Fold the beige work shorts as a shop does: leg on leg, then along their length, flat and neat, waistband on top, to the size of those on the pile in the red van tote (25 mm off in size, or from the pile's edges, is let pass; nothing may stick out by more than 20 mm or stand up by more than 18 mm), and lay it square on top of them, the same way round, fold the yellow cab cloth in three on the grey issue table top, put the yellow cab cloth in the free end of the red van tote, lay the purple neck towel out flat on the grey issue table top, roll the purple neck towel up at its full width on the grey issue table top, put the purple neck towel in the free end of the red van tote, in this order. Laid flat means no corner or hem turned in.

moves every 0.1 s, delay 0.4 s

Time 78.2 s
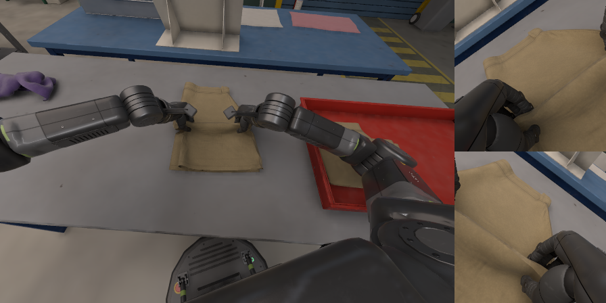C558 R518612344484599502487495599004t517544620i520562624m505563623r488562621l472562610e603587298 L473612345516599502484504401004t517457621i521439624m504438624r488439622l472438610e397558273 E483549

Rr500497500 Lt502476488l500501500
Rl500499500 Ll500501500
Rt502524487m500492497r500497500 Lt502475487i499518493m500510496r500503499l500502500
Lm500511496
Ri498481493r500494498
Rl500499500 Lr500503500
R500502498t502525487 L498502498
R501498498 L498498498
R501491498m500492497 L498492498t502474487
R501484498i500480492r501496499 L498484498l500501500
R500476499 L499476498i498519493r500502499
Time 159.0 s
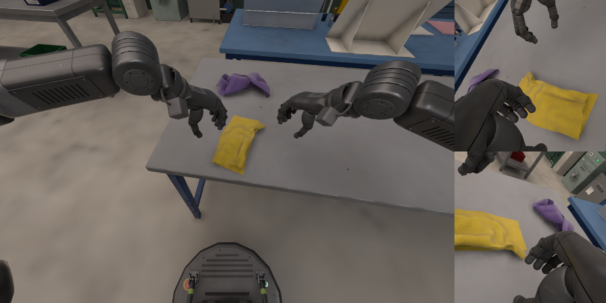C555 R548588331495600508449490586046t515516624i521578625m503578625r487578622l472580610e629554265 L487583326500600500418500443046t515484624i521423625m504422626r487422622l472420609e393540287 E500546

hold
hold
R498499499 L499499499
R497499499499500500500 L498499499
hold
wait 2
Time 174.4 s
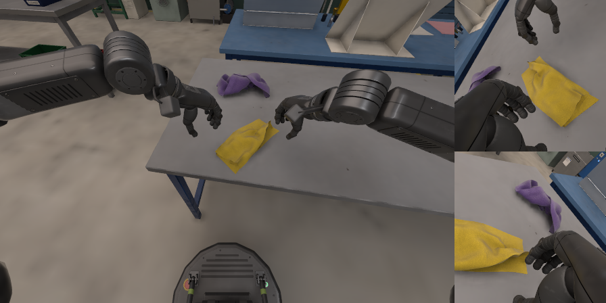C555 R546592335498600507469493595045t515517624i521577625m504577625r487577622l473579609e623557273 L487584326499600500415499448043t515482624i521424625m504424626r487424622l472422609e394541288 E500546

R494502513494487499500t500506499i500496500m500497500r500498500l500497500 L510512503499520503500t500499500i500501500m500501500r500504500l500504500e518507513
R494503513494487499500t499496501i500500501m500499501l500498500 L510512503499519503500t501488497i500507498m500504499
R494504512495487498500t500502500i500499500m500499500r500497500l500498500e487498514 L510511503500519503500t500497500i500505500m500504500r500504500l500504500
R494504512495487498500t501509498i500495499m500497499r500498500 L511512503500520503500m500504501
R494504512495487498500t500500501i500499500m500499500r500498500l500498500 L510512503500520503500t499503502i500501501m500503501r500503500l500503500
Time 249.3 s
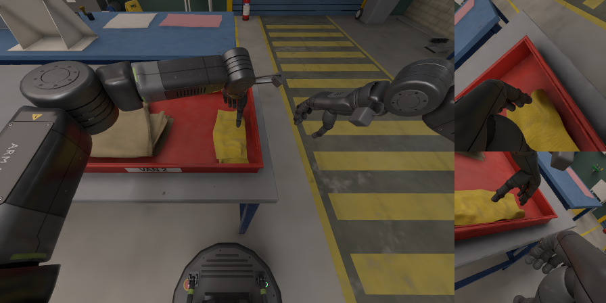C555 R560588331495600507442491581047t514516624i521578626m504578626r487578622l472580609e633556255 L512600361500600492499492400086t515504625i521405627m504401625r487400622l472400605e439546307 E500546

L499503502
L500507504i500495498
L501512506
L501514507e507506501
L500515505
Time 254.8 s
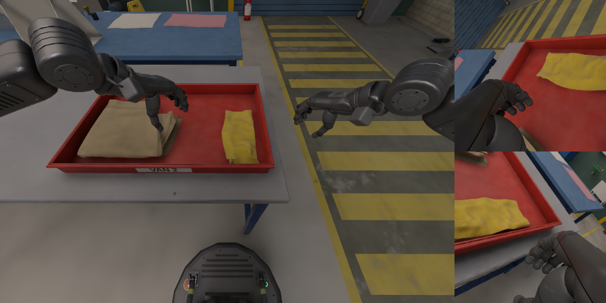C555 R561588331495600507442491581047t514516624i521578626m504578626r487578622l472580609e633556256 L465577331503600504442505419073t515497625i521409625m504409625r488409622l473407608e380542273 E500546

B502538500
B502541500
B502545499
B502548499
B502550499
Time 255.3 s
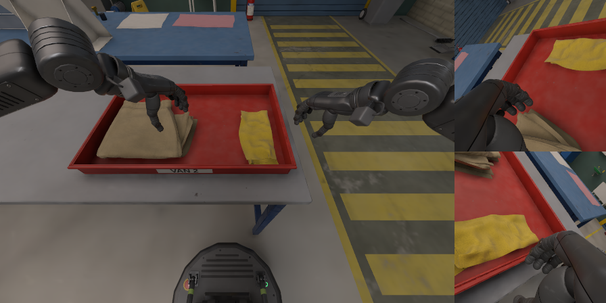C555 R561588331495600507442491581047t514516624i521578626m504578626r487578622l472580609e633556256 L465577331503600504442505419073t515497625i521409625m504409625r488409622l473407608e380542273 E500546

B503553500
B503555500
B503557500
B503560499
B503562499
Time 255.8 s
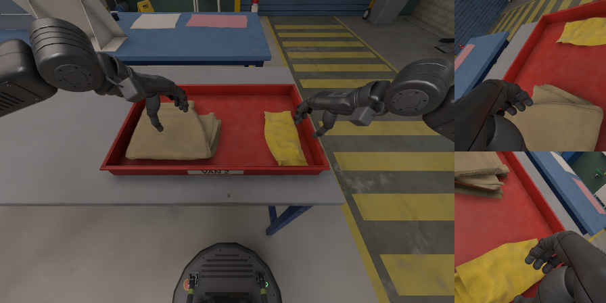C555 R561588331495600507442491581047t514516624i521578626m504578626r487578622l472580609e633556256 L465577331503600504442505419073t515497625i521409625m504409625r488409622l473407608e380542273 E500546

B503563499
B503566500
B503568499
B503569499
B504571499
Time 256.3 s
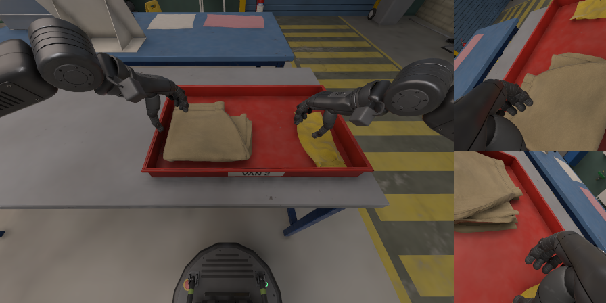C555 R561588331495600507442491581047t514516624i521578626m504578626r487578622l472580609e633556256 L465577331503600504442505419073t515497625i521409625m504409625r488409622l473407608e380542273 E500546

B504571500
B504573500
B503575499
B503576499
B504576499
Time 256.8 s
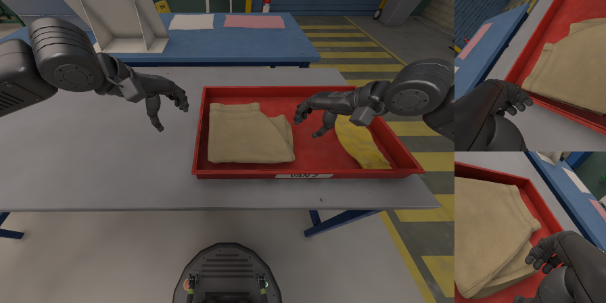C555 R561588331495600507442491581047t514516624i521578626m504578626r487578622l472580609e633556256 L465577331503600504442505419073t515497625i521409625m504409625r488409622l473407608e380542273 E500546

B504577500
B504578499
B504579499
B504578499
B504577500
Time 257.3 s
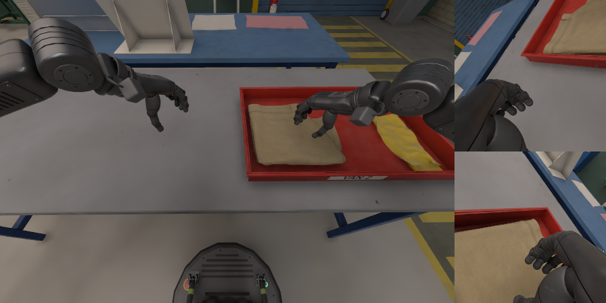C555 R561588331495600507442491581047t514516624i521578626m504578626r487578622l472580609e633556256 L465577331503600504442505419073t515497625i521409625m504409625r488409622l473407608e380542273 E500546

B504578499
B504578499
B503579499
B503577500
B504577499
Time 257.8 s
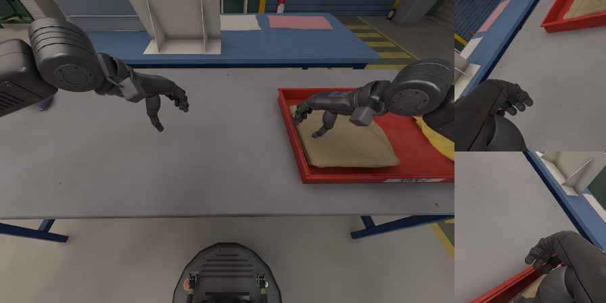C555 R561588331495600507442491581047t514516624i521578626m504578626r487578622l472580609e633556256 L465577331503600504442505419073t515497625i521409625m504409625r488409622l473407608e380542273 E500546

B504577499
B504575499
B504573500
B504572500
B503572499
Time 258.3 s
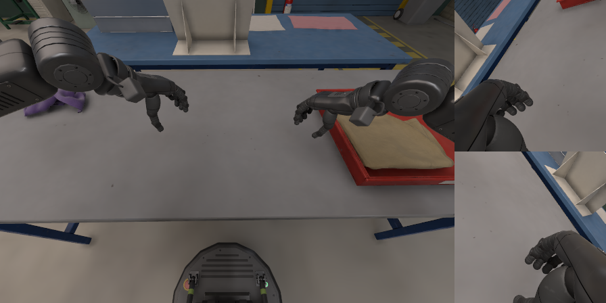C555 R561588331495600507442491581047t514516624i521578626m504578626r487578622l472580609e633556256 L465577331503600504442505419073t515497625i521409625m504409625r488409622l473407608e380542273 E500546

B503571499
B503568499
B503567500
B503565499
B503562499
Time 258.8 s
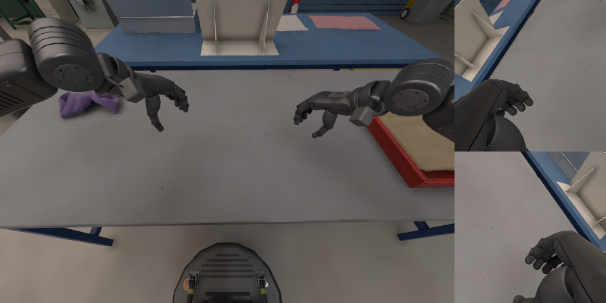C555 R561588331495600507442491581047t514516624i521578626m504578626r487578622l472580609e634556256 L465577331503600504442505419073t515497625i521409625m504409625r488409622l473407608e380542273 E500546

B503561499
B503559500
B503556500
B503554500
B503550499
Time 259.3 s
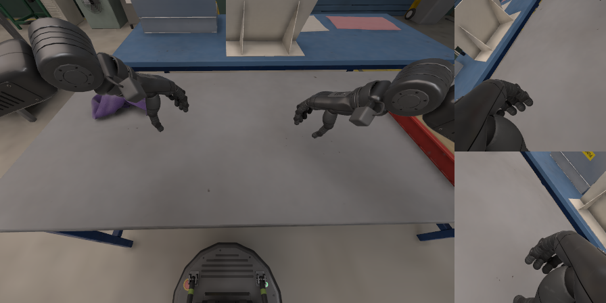C555 R561588331495600507442491581047t514516624i521578626m504578626r487578622l472580609e633556256 L465577331503600504442505419073t515497625i521409625m504409625r488409622l473407608e380542273 E500546

B502547499
B502546499
B502543500
B502540500
B502537500
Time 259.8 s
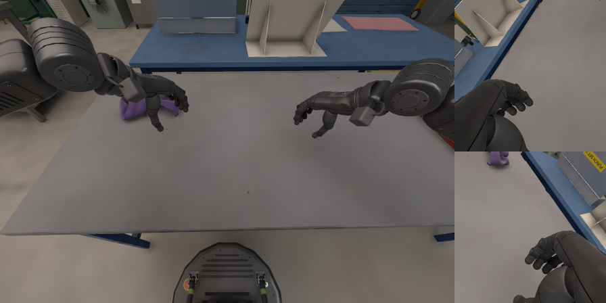C555 R561588331495600507442491581047t514516624i521578626m504578626r487578622l472580609e633556256 L465577331503600504442505419073t515497625i521409625m504409625r488409622l473407608e380542273 E500546

B502534500
B501531500
B501528499
B501524499
B501520500
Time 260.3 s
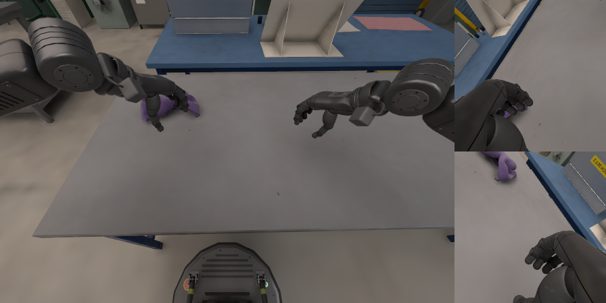C555 R561588331495600507442491581047t514516624i521578626m504578626r487578622l472580609e634556256 L465577331503600504442505419073t515497625i521409625m504409625r488409622l473407608e380542273 E500546

B501517500
B501514500
B501511500
B500508500
B500505500
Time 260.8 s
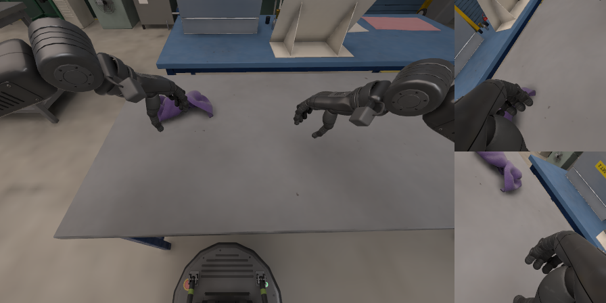C555 R561588331495600507442491581047t514516624i521578626m504578626r487578622l472580609e634556256 L465577331503600504442505419073t515497625i521409625m504409625r488409622l473407608e380542273 E500546

hold
hold
hold
R492498504t501499500l500501500 L494499504
R482496510t501498500i500502500m500501500r500502500l500502500 L487500510i500501500r500501500
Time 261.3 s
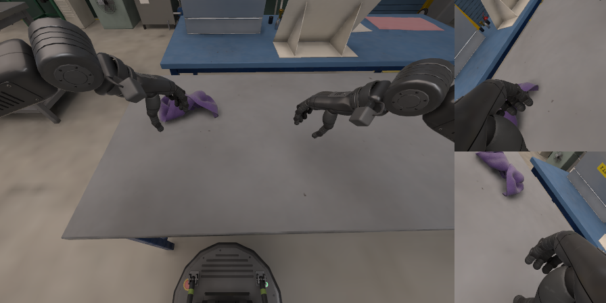C555 R561588331495600507442491581047t514516624i521578626m504578626r487578622l472580609e634556256 L465577331503600504442505419073t515497625i521409625m504409625r488409622l473407608e380542273 E500546

R470494518t500498500 L478501519
R463493524t500498500i500502500m500502500r500502500l500502500 L473501524501500499500l500501500
R459493527t500498500 L469501527501499499500t500499500m500501500
R458492527500499500500t500498500i500502500m500502500r500502500l500502500 L468501526t500501500m499500500
R459492527t500498500m500502500 L469500526501499500500t500496500i500503500m500501500
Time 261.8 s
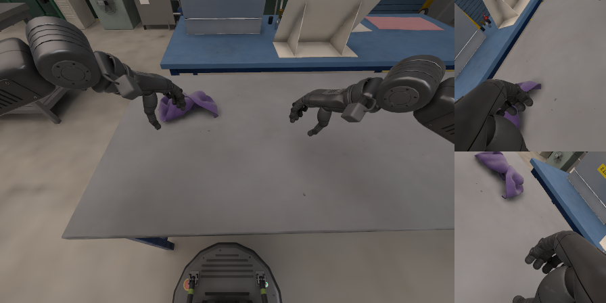C555 R555587335495600507442491581049t515515624i521579626m504579626r487580622l472581609e630557263 L461577335503600504442505419072t515497625i521410625m504409625r488409622l473407608e379543272 E500546

R458492527t500498500i500502500m500502500r500502500l500502500e465495538 L469500526t500501500i500501500r500501500l499497499
R459493527t500498500m500502500r500502500 L469500527t500496500i500503500m500502500
R459492527t500498500i500502500m500502500r500502500l501502500 L469500527501500500500t500501500i500499500m499500500
R459493527t500498500i500502500r500502500 L470501527501499499500t500499500i500499500m500501500
R459492527t500498500i500502500m500502500r500502500l500502500 L470501527i500499500r500501500l499498499e504500506
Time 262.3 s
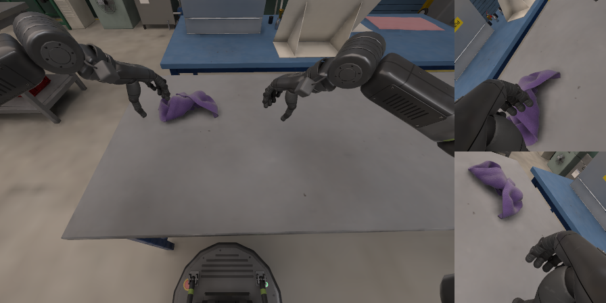C555 R536584349495600506441492581054t515512624i521581626m504582626r487582622l472584609e615557283 L447578348504600505443506418069t515495625i521412625m504410625r488410622l473412609e378546270 E500546

R459493526t500498500i500502500 L470501527501499500500
R461493526501499501500t500498500i500502500m500502500r500502500l500502500 L471500526
R468494522l500501500 L476500521
R476495516 L482499515501500500500
R488496508 L491499508
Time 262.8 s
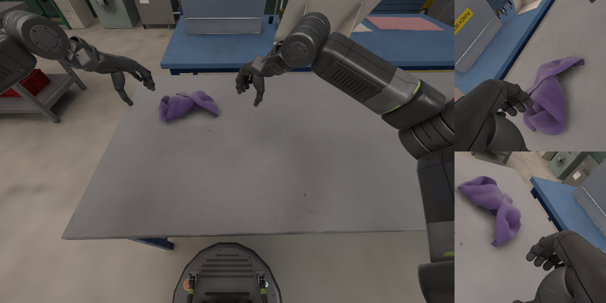C556 R516581362495600506441492581060t515509624i521584626m504584625r487585622l472587609e596555297 L432579361505600506443508418068t515495625i521412625m504411625r488411622l473412610e379546272 E500546

hold
R501498499
hold
hold
hold
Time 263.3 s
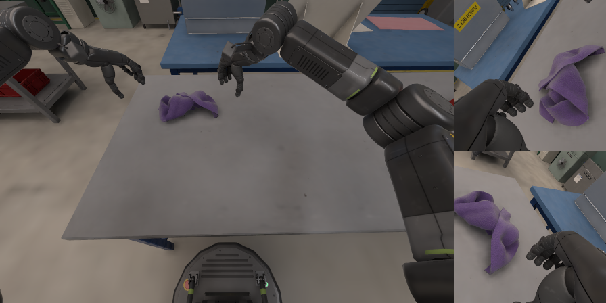C556 R505579369495600507441491580062t515508624i521585626m504585625r487586622l472588609e584553302 L424579368505600507443508418068t515495625i521412625m504411625r488411622l473413610e381547274 E500546

hold
hold
L502498499
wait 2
R499499498501503501500t500501500i500499500r500499500l500499500
R495499497503506502500t500502500i500498500m500498500r500498500l500498500
R491501496505509503500t500505500e500500500
R488503496507511505500t500502500m500498500r500498500l500499500
R488504496508513506500t500504500i500498500l500499500
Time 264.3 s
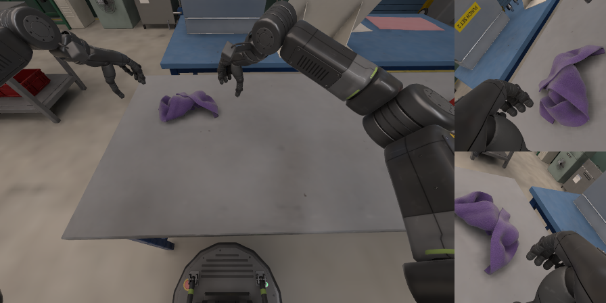C556 R505579369494600507441491580062t515508624i521585626m504585625r487586622l472588609e584553302 L424579369505600507444508418068t515495625i521412625m504411625r488411622l473413610e381547275 E500546

R487506496508513506500t501510499i500494499m500496499r500497500l500498500
R488507496508513505500t500501500i500499500m500499500l500498500
R488509496508513505500t500507500i500496500m500496500r500497500l500498500
R488510496508514506500t500497500i500500501m500499500l500498500
R489512497508514506500t500499500i500498500m500498500r500498500
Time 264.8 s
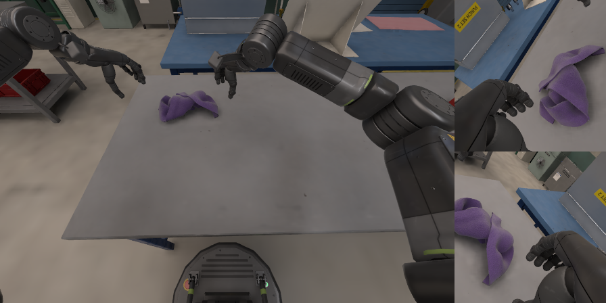C556 R500581368490598518456479588055t515513624i521583626m504583625r487584622l472585609e584555302 L424579369505600507444508418068t515495625i521412625m504411625r488411622l473413610e381547275 E500546

R489512497508513506500m500499500l500498500
R490513497508513505500t499500500i500498499m500497500r500498500
R490515497508513505500t500504500i500498500m500499500l500498500
R491515497508513505500t500502500i500498500m500498500r500498500e481516501
R490516497508513506500t500504500i500498500r500498500l500498500e480516500
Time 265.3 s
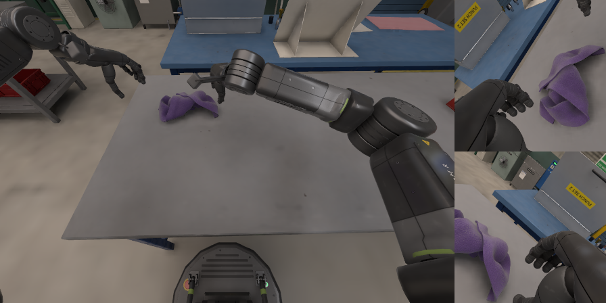C556 R494586368487593534479464591048t515516624i521579626m504580625r487580622l472582609e579563303 L424579369505600507444508418068t515495625i521412625m504411625r488411622l473413610e381547275 E500546

R491517498508513505500t501510498i500494499m500496499r500497500l500497500
R491521500508511503500t500501500i500499500m500499500
R491524501507509501500t500506499i500496500m500498500r500497500l500497500
R492526503507508500500t499497501i500500501l500499500
R495524505507507500500t500502500i500498500m500499500l500499500
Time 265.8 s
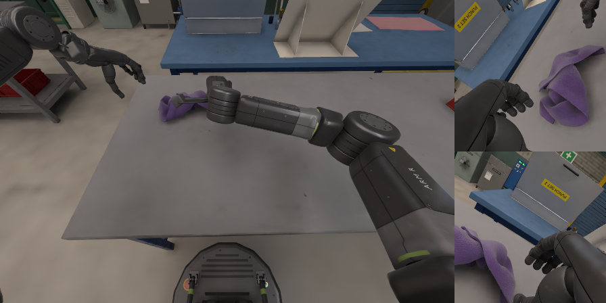C555 R488593368488587548503452587042t515519624i521576625m504577625r487577622l472579609e570571303 L424579369505600507444508418068t515495625i521412625m504411625r488411622l473413610e381547275 E500546

R499521507t500496501i500501500m500499500e487510498
R501516508502502500500
R502510508
R503506506t500499500
R503502504
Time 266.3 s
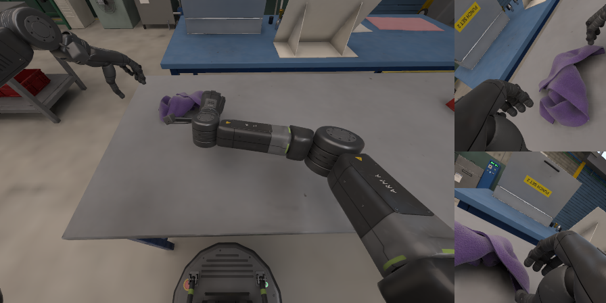C555 R485605370494580559515442580035t515523624i521572625m504574625r487574622l472576609e561580302 L424579369505600507444508418068t515495625i521412625m504411625r488411622l473413610e382547275 E500546

R502500501
hold
hold
hold
hold
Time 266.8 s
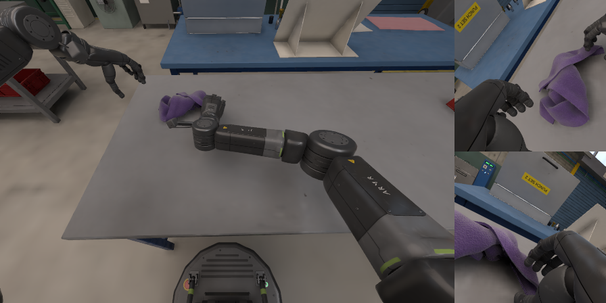C556 R486609373495580560516441579038t515520624i521573625m504574625r487574622l472576609e561580301 L424579369505600507444508418068t515495625i521412625m504411625r488411622l473413610e382547275 E500546

R501498502m500499500l500499500
R501498506t500501500i500499500r500499500
R501498510t500505499i500498500r500495500l500495500
R501498511t500502500m500499500r500499500l500499500
R502498510t500504499i500498500r500495500l500495500
R502498509t500500501m500499500r500499500l500499500
R502498506t500503500i500498500r500496500l501496500
R502498504t501512498i500494499m500497500
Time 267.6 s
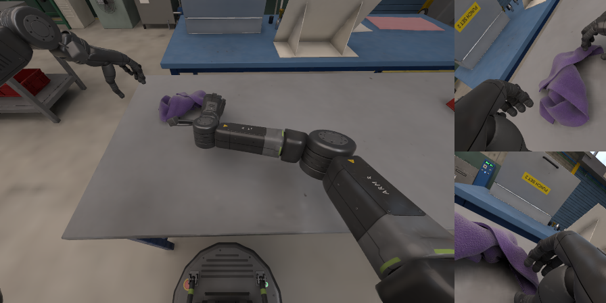C556 R486609376495580560516441579034t515523624i521572625m504573625r487571622l472573609e560580301 L424579369505600507444508418068t515495625i521412625m504411625r488411622l473413610e382547275 E500546

Rt500503500i500497500m500496500l500499500
R502498501t500502500i500496500m500496500r500497500l500497500
R502498501m500496500
Rt499501500i500497500m500496500r500497500l500497500
Rm500496500
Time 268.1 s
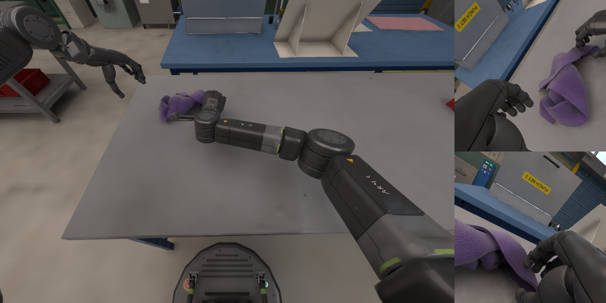C556 R486609380495580560516441579023t516531623i521567625m504570625r487567622l473569609e559579302 L424579369505600507444508418068t515495625i521412625m504411625r488411622l473413610e382547275 E500546

Rt500506499i500497500m500499500r500496500l500496500
Rt500500501i500499500m500499500r500499500l500499500
Rt501506498i500497499m500498499r500496500l500496500
Rt502515495i500492498m500495499r500496500l500496500
Rt500498501i500501501m500499501r500502500l500502500
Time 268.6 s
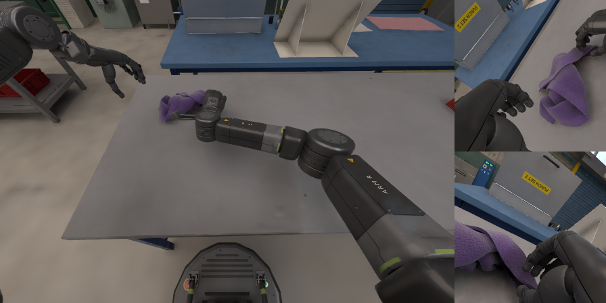C556 R486608380495580560516441579018t515530624i521563625m504564625r487563622l472566609e559579302 L424579369505600507444508418068t515495625i521412625m504411625r488411622l473413610e382547275 E500546

Rt499493502m500501501
Ri500505501
hold
hold
hold
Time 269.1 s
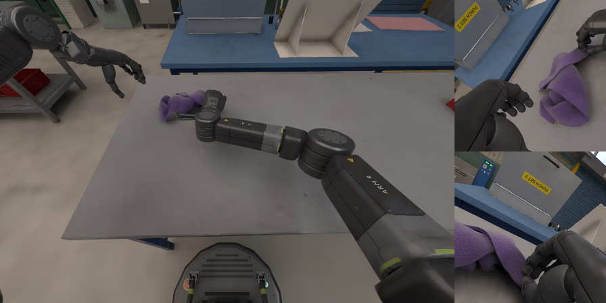C556 R486608380495580560516441579008t516538623i521559625m504561625r487561622l472563610e559579302 L424579369505600507444508418068t515495625i521412625m504411625r488411622l473413610e382547275 E500546

Rt500502500i500499500r500495500l500495500
Rt501508498i500496499m500498499r500494500l500494500
Rt500504500i500496500m500496500r500497500l500497500
Rt501508498i500496499m500498499r500498500l501498500
Rt500497501i500500501m500499500r500501500l500501500
Rt500503499i500498499m500499500r500497500l500497500
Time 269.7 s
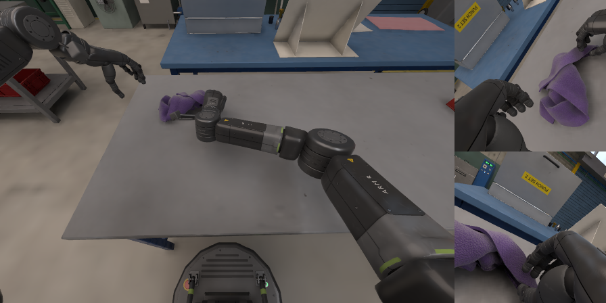C556 R486609380495580560516441579013t515534624i521561625m504562625r487559622l472561610e559579302 L424579369505600507444508418068t515495625i521412625m504411625r488411622l473413610e382547275 E500546

Rt501513495i499492497m500496499r500497500l500497500
Rt500499500i500499500m500501500r500499500l500499500
Rt500504499i500498500m500499500r500498500l500498500
Rt499493503i500503501m500500501r500500499l500500499
Rt500499501i500501500m500500501r500498500l500498500
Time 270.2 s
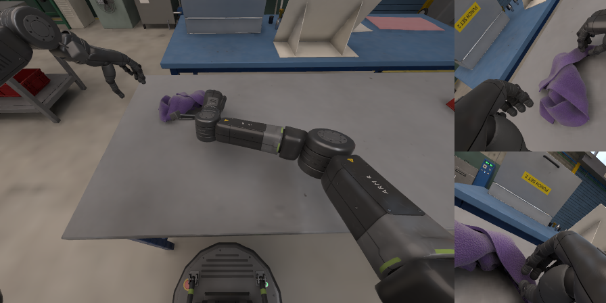C556 R486609380495580560516441579000t516541622i521555624m504558624r487556622l472558610e559579302 L424579369505600507444508418068t515495625i521412625m504411625r488411622l473413610e382547275 E500546

Rt502513495i500493497m500496498r500498500l500498500
Rt500499501i500501501m500499500r501500500l501500500
Rt501506498i500498499m500498499r500499500l501499500
Rt502515494i499492497m500496499r500499500l500499500
Rt500497501i500501501m500501501r499500500l499500500
Rt501503499i500497499m501500500r500499500l500499500
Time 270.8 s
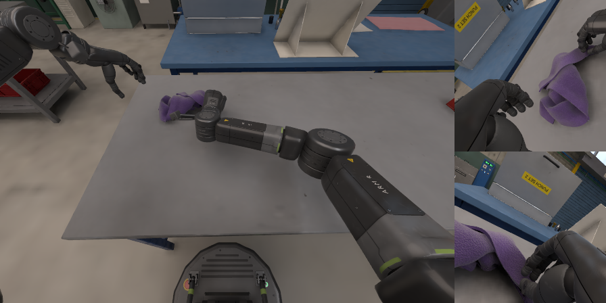C556 R486608380495580560516441579000t516544622i521554624m504556624r487554622l472556609e559579302 L424579369505600507444508418068t515495625i521412625m504411625r488411622l473413610e382547275 E500546

Rt500494503i500501501m500500502r500497500l500497500
Rt500498502i500497501m500497501r500495500l500495500
Rt500499502m500496501r500494500l500494500
Rt500503501i500494500m500494500
Rt500505500i500493499m500494500
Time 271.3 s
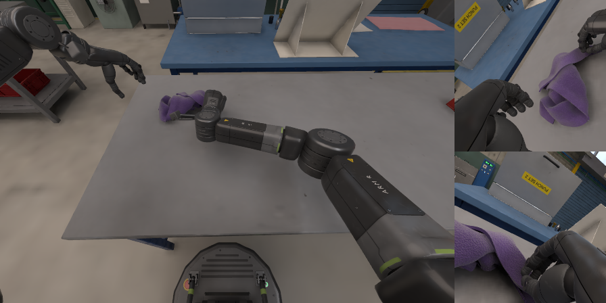C556 R486609380495580560516441579000t515544622i521555624m504555624r487553622l472555609e559579302 L424579369505600507444508418068t515495625i521412625m504411625r488411622l473413610e382547275 E500546

Rt500506499i500493498m500495499
Rt501516494i499490496m500495497
Rt503529487i498483493m501493495
Rt505538479i497478490m501490494
hold
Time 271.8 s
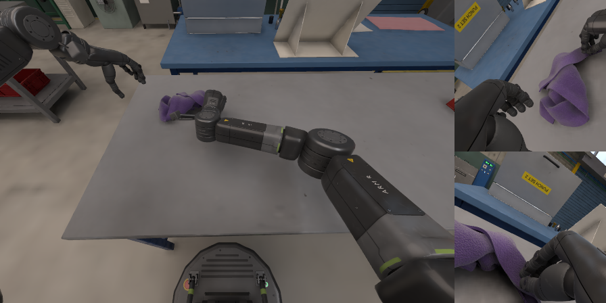C556 R486609380495580560516441579000t515542625i521552626m504549626r487547622l472549609e559579302 L424579369505600507444508418068t515495625i521412625m504411625r488411622l473413610e382547275 E500546

hold
Rt506534481
hold
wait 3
R501496499t505530484i497482492m501491495r500501500l500501500
R501494499t503517492i498489495m500495497r500502500l500502500
